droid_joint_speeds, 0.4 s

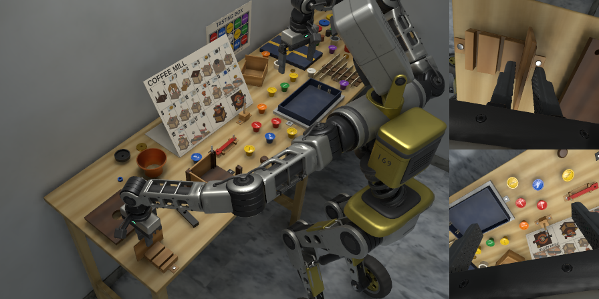R joints 131 2 -90 80 -49 98 -99, 336 63 355, 0 0 -100, 0 100 0, 110. L joints 61 103 -79 66 -77 77 67, 221 704 73, 0 0 -100, 97 25 0, 22. Torso joints 322. Base. Camera -500 945 1140, 58 -42 -70, -59 -81 0

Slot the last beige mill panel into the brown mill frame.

[0.00, 0.00, 0.00, 0.00, 0.00, 0.00, 0.00, 0.00, 0.00, 0.00, 0.00, 0.00, 0.00, 0.00, 0.00, 1.00, 0.000, 0.000, 0.000, 0.000]
